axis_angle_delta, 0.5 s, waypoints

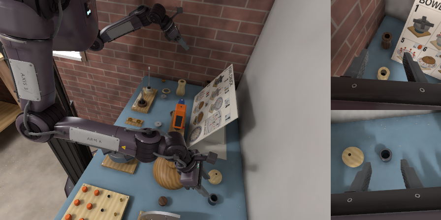R 500 -410 110, 58 -21 -79, -34 -94 0, 50. L 524 241 320, 74 0 -67, 0 -100 0, 60. Base. Camera 294 -651 680, 13 73 -67, 99 -11 8

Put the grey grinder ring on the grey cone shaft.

right position: -0.1 0.0 -2.6; rotation: -0.21 -0.94 -0.25 0.1
left position: 0.0 0.0 0.0
base: 0.0 0.0 0.0
